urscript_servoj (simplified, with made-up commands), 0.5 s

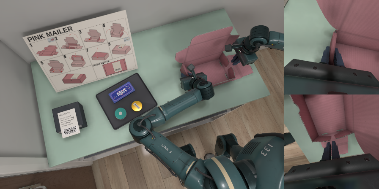R joints 91 27 -89 88 -89 92 -32, 498 -104 95, 0 0 -100, 100 4 0, 5. L joints 66 37 -83 114 -152 83 -100, 516 118 26, 66 3 -75, 4 -100 -1, 15. Torso joints 373. Base. Camera 188 422 958, 29 -7 -95, -25 -97 0
right: servoj([1.5903, 0.4776, -1.5541, 1.5297, -1.5513, 1.6046, -0.5631])
right: rq_move(244)
left: servoj([1.1460, 0.6393, -1.4441, 1.9910, -2.6462, 1.4569, -1.7386])
left: rq_move(220)
set_torso([0.373])
set_base([0.000, 0.000, 0.0000])

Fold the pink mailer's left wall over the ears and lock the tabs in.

right: servoj([1.5911, 0.4747, -1.5538, 1.5222, -1.5497, 1.6062, -0.5674])
right: rq_move(238)
left: servoj([1.1283, 0.6421, -1.4652, 1.9831, -2.6913, 1.4292, -1.7296])
left: rq_move(235)
set_torso([0.372])
set_base([0.000, 0.000, -0.0001])
